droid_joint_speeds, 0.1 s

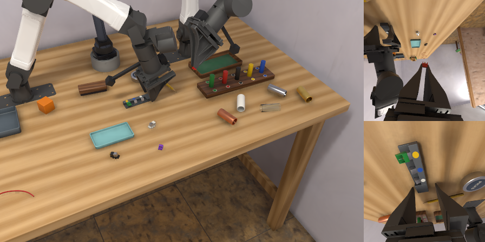R joints 62 26 96 42 80 -28, 240 60 14, -3 31 -95, -100 -4 2, 50. L joints 8 -8 108 55 41 -77, 362 155 179, 16 -78 -60, 97 1 26, 11. Camera 1088 -295 756, -64 36 -68, 47 88 3

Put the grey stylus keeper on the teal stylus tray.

[0.00, 0.00, 0.00, 0.00, 0.00, 0.00, 0.36, 0.00, 0.00, 0.00, 0.00, 0.00, 0.00, 0.99]
